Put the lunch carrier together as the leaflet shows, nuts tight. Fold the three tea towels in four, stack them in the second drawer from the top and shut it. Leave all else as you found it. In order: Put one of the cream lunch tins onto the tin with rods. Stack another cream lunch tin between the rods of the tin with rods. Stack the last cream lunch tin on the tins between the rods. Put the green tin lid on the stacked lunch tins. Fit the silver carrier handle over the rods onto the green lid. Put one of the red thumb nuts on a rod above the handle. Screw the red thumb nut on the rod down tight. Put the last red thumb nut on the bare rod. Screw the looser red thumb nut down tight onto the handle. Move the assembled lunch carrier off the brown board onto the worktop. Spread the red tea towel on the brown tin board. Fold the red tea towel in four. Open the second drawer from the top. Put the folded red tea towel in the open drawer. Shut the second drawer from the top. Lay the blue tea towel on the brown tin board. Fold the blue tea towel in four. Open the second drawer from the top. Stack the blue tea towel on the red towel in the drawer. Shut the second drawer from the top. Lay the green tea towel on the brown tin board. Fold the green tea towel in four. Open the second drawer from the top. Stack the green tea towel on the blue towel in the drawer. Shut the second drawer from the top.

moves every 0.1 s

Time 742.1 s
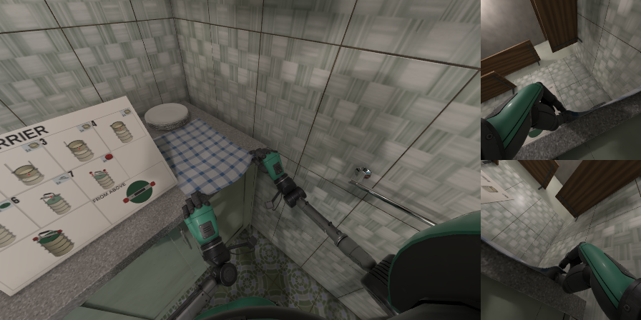C544 R510613378437521575487402516000t516540622i517554624m507544564r490541557l479541552e573598268 L465613330454521586510598481000t515462625i516447626m506457574r490460566l478461559e435604222 E485542

Rt500511496i501489495m500501498r499501499l500501499 Lt500495500i501506498
Rt500512496m500501499 Lt500493499
Ri502489496r500501499 Lt500492497i501506498
Rr500501499 L500500500t501483495i502513495m500500497r500500498l501500498
Lt502477492i504519492r500500497
Ri502488495 Li504519492m500500497l501500497
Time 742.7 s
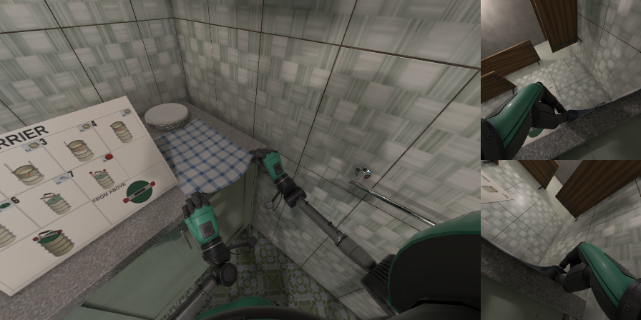C544 R510613378437521575487402516000t516540623i517554624m507545563r490543556l478542551e573598268 L465613330454521586510598481000t515462626i517450625m506457572r490460564l479461558e435604222 E485542

Lt502476491m500500497r500500497
Li504520491m500500497r500500497l501500497
R501499499 L501499499m500500497
R502498498499500500500 L502498498m500500497r500500497l500500498
R503496496498500499500 L503496497499500500500m500500497l500500498
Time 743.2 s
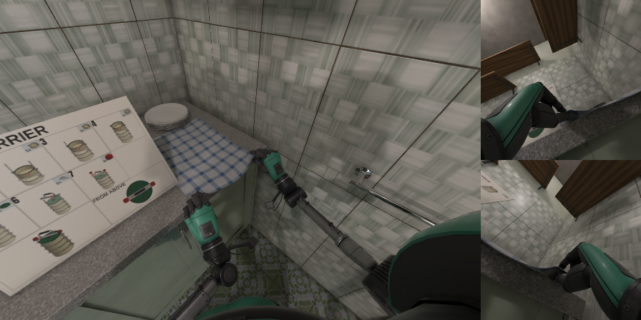C544 R511613378437521575487402516000t516540623i516554624m507545563r490543556l478542551e574598268 L465613329454521586510598481000t515460625i517449626m506457568r490460560l479461554e435604222 E485542

R504495495 L504494496498500499500t502478492m500500497r500499497l500500498
R506494493498501498500 L506493494497500498500m500500497l500499498
R508492493497501498500 L508492493497500498500
R508492492497501498500 L508491492497500499500m500499498r499499498
R508492492497501498500 L508491492497500499500l500499499
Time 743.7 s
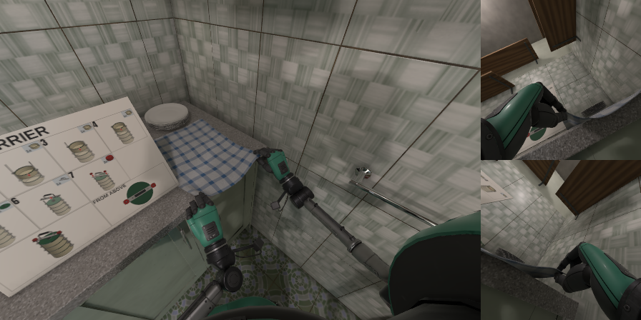C544 R514610375439527575484404521000t516540623i516554624m507545563r490543556l478542551e580597262 L469610326455527585512596476000t513459625i517449626m506456564r490459557l479460552e436605218 E485542

R506493493498501498500 L507492493497500498500m500499499r499499499
R505494494499501498500 L506494495r500498499l500499499
R503496496499501499500 L504496497499500499500
R502497498 L502497498499500500500
L501498499499500500500
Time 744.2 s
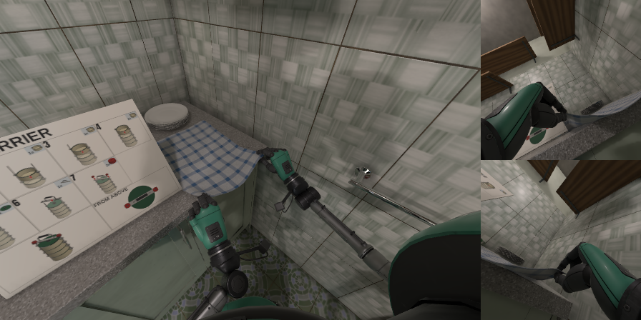C544 R516607372441531575481405524000t516540623i516554624m507545563r490543556l478542551e584596258 L472607324455531584514595473000t512459625i517449625m506455563r490457556l478459551e437605216 E485542

R501499500500500500500
hold
hold
L500500499
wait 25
Lt505480493i504519492
Lt504488495i502510495m500500503r500502502l500501501
Lt504501498i500497499m500502507r500501503l501502505
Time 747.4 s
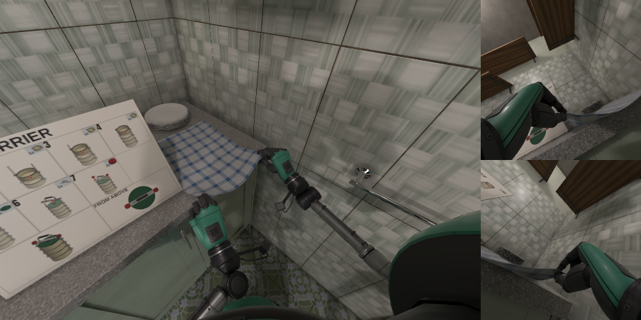C544 R517607372441531575481405524000t516540623i516554624m507545563r490543556l478542551e584596258 L472607324455531584514595472000t512460625i517449625m506455563r490457556l478459551e438605215 E485542

Lt504507499i499490500m500501507r500501506l501502508
Lt504508499i499488500m500500506r500501505
Lt502508500i498490501m500499504
Lt500504500i499496500r500500502l500500502
Lt500501500m500500502r500500502
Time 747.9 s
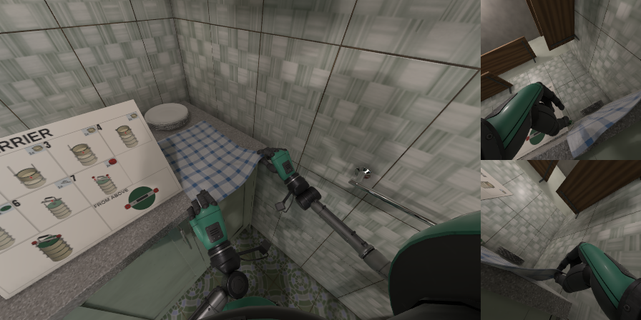C544 R517607372441531575481405524000t516540623i516554624m507545563r490543556l478542551e584596258 L472607324455531584514595472007t515469624i515438625m506456573r490459563l479461559e438605215 E485542

Lt500504500i500496500
Lm500500501r500500502
Lr500500502
hold
Lr500501501
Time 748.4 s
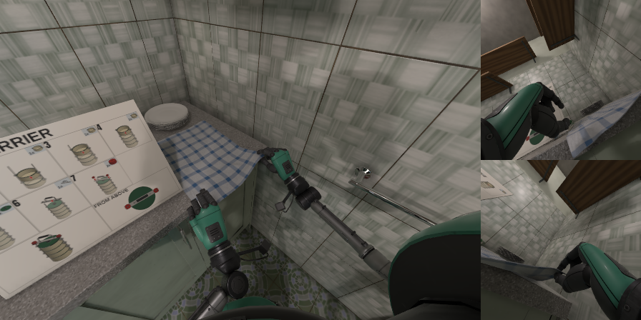C544 R517607372441531575481405524000t516540623i516554624m507545563r490543556l478542551e584596258 L472607324455531584514595472012t515472624i515434625m506456574r490459565l479461560e438605215 E485542

L501500498
L501500495499500499500t500501500
L502499492497500498500e498500494
L502498489496500498500
L499498487495499497500
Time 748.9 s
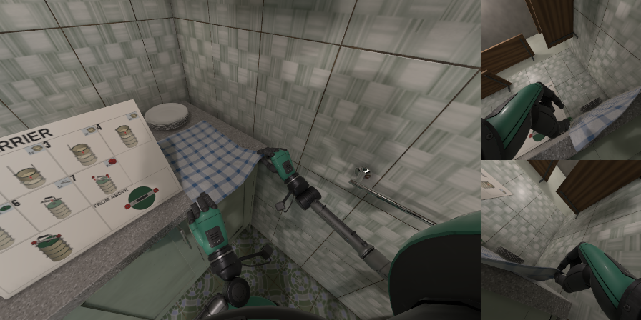C544 R517607372441531575481405524000t516540623i516554624m507545563r490543556l478542551e584596258 L473607320456536582517593468013t515473624i515434625m506456574r490460566l479461560e437605213 E485542

L494497487493499496500
L489496490490499495500t500496500i500505499m500501499r500500499l500500499
L486495492489498494500t500498500i500501500m500501500r499500500l501500500
L483494492489497493500t500497499i500504499r499500500
L482495493488497493500t500501500i500498500m500500501r500500501l500500501
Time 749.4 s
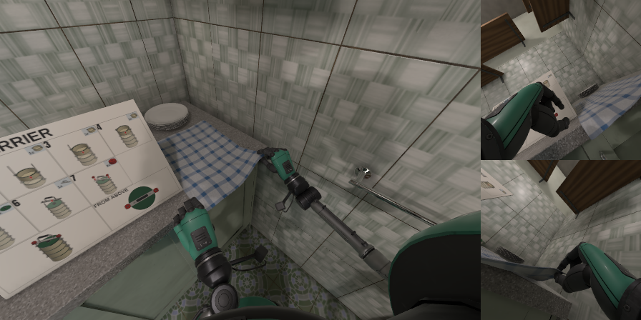C544 R517607372441531575481405524000t516540623i516554624m507545563r490543556l478542551e584596258 L466605314458555572528583452008t515470624i516437625m506457574r490460566l479461559e437603204 E485542

L480496495488498493500t500499500i500501500
L479498499489498494500t500495499i500505499m500500498r500500498l500500499e498498493
L478501505490498495500t500499501i500501501m500499500r500499500l501500500
L478504511491498495500t500499500i500501500r500499500
L479506516494499496500t500503501i500497501m500500501r500500501
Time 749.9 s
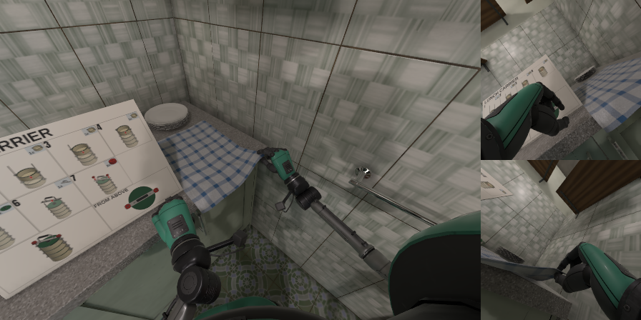C544 R517607372441531575481405524000t516540623i516554624m507545563r490543556l478542551e584596258 L455606316463572558539569439007t515469624i516438625m506456574r490459566l479461560e436603201 E485542

L479508520496499497500t500500501i500501500
L479510521496499497500t500495499i500506499m500500499r500500499l500500499
L480509521496500497500t500497500i500502500m500500501r500501500l499500500
L482508518497500498500t500496499i500503499m499500500r500500499l500500499
L486506514497500499500t500502501i500498501m500500501r500500501l500500501
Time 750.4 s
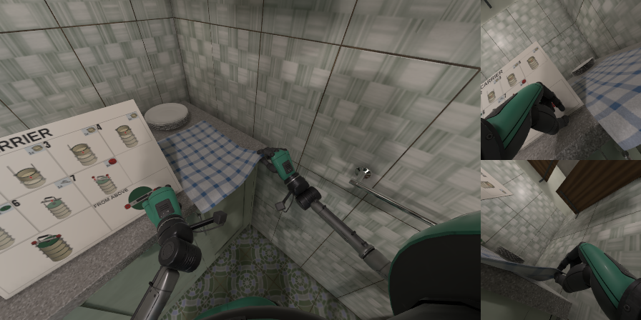C544 R517607372441531575481405524000t516540623i516554624m507545563r490543556l478542551e584596258 L444611326466578553542563435002t515466624i516441625m506456574r490460565l478461559e435604207 E485542

L491504509t500499500i500501500l501500500
L495502505499500499500t500501501i500498501
L497501503
L499500501
Li499498500
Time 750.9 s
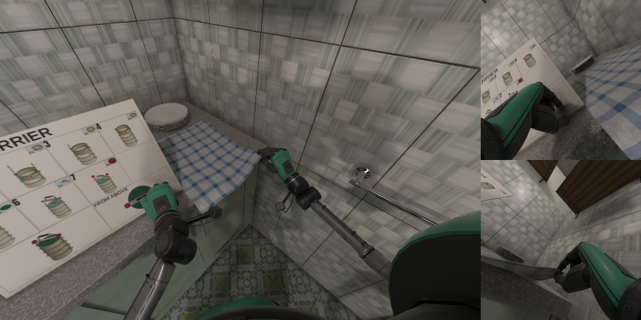C544 R517607372441531575481405524000t516540623i516554624m507545563r490543556l478542551e584596258 L442612328467579552543561434004t515467625i516440625m506456575r490460566l479461560e434604210 E485542

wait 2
L499500500
L499500501
R500500501500501500500 L498500502
R500501502500502500500 L496500503
R500501502500503500500 L495500504i499498501
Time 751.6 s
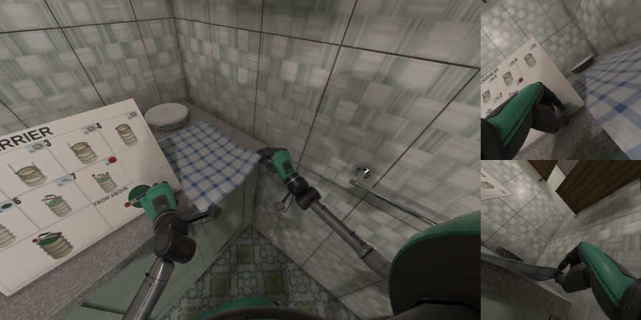C544 R517607372442530576482405524000t516540623i516554624m507545563r490543556l478542551e583596258 L441612329467579552543561434004t515467625i516440625m506456575r490460566l479461560e434604210 E485542

R500501502500503500500 L495500504
R500501503499503500500 L495500504
R501501503499504499500 L495499505
R501501503500504500500 L495499505
R500501503500504500500 L495500505
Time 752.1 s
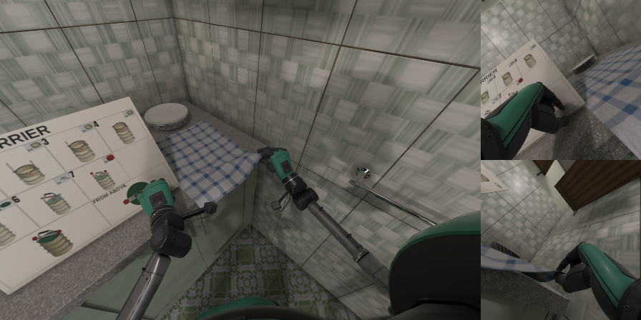C544 R517608374447531579483405526000t516540623i516554624m507545563r490543556l478542551e580598256 L438612332467579552543561434005t515467625i515439626m506456575r490460566l479461560e433604212 E485542

R500501504500504500500 L495500504
R500501503500504500500 L495500504i500500499
R501501503500504500500 L495500504
R501501503500504500500 L495500505
R500501502500503500500 L495500504
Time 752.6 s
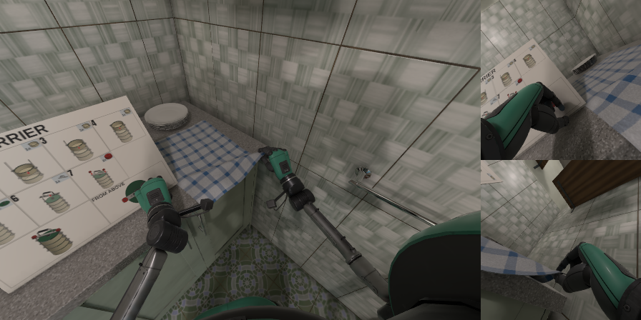C544 R518608376453531583485405527000t516540623i516554624m507545563r490543556l478542551e575600255 L436612334467579552543561434004t515467625i516440625m506456575r490460566l479461560e432604214 E485542

R500500502500502500500 L496500504
R500500501i502488495 L497500502
L498500501i500499501
hold
hold
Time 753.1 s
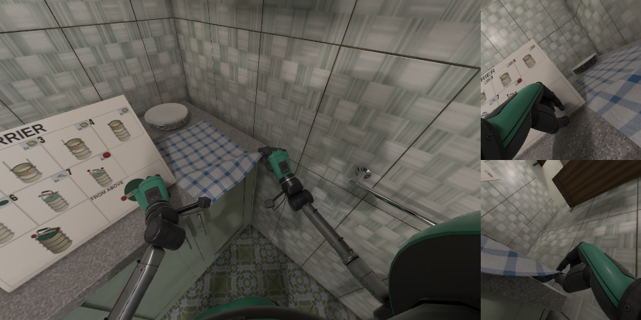C544 R518609376455531584486405528000t516540623i516554624m507545563r490543556l478542551e574601255 L434612335467579552543561434004t515467625i516439626m506456575r490460566l479461560e431604214 E485542

hold
Li499499500
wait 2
L502500500500499501500
L506499500501498501500
L511497500503498502500i500501500e500500506
R499500500 L515497500504497502500i500501500e495499510
